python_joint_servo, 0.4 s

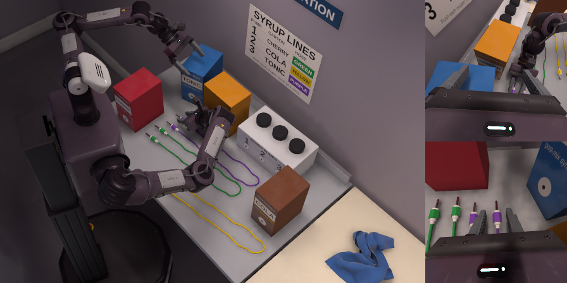R joints 63 -2 -73 55 -66 16 -157, 440 216 34, -35 71 -61, 90 44 -1, 40. L joints 114 89 -101 114 -53 24 -104, 514 289 257, 49 -59 -64, -77 -64 0, 110. Torso joints 697. Base. Camera 20 -1035 1704, 24 53 -81, 93 -38 2
right.servo_j([1.091, -0.030, -1.272, 0.963, -1.155, 0.280, -2.745])
right.gripper.move(0.040)
left.servo_j([1.983, 1.561, -1.758, 1.982, -0.927, 0.412, -1.810])
left.gripper.move(0.110)
torso.move(0.697)
base.move(0.000, 0.000, 0.000)

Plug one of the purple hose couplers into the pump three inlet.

right.servo_j([1.077, -0.042, -1.296, 0.924, -1.133, 0.292, -2.774])
